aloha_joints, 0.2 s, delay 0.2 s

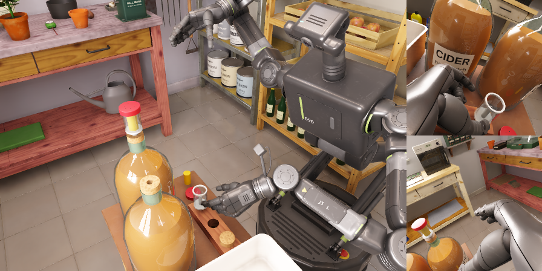R joints 43 120 36 127 96 -77 123, 439 -285 481, 68 41 -60, 56 -83 7, 96, tips 15 -12 123, 21 106 124, 4 106 125, -13 107 122, -28 104 102. L joints 79 33 -71 121 19 -58 121, 565 -49 118, 17 -82 -55, -98 -20 0, 36, tips 15 -12 124, 15 -82 125, 6 -44 74, -10 -40 66, -21 -39 60. Torso joints 70. Camera 957 443 800, -48 -64 -59, -78 62 -4
[1.385, 0.578, -1.234, 2.108, 0.337, -1.014, 2.116, 0.38, 0.015, -0.012, 0.124, 0.015, -0.082, 0.125, 0.006, -0.044, 0.074, -0.010, -0.040, 0.066, -0.021, -0.039, 0.060, 0.754, 2.088, 0.626, 2.224, 1.675, -1.350, 2.140, 1.00, 0.015, -0.012, 0.123, 0.021, 0.106, 0.124, 0.004, 0.106, 0.125, -0.013, 0.107, 0.122, -0.028, 0.104, 0.102, 0.070]

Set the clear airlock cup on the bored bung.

[1.362, 0.513, -1.242, 2.051, 0.294, -1.010, 2.120, 0.38, 0.015, -0.012, 0.124, 0.015, -0.082, 0.125, 0.006, -0.044, 0.074, -0.010, -0.040, 0.066, -0.022, -0.039, 0.061, 0.753, 2.087, 0.626, 2.224, 1.674, -1.349, 2.141, 1.00, 0.015, -0.012, 0.123, 0.021, 0.106, 0.124, 0.004, 0.106, 0.125, -0.013, 0.107, 0.122, -0.028, 0.104, 0.102, 0.070]
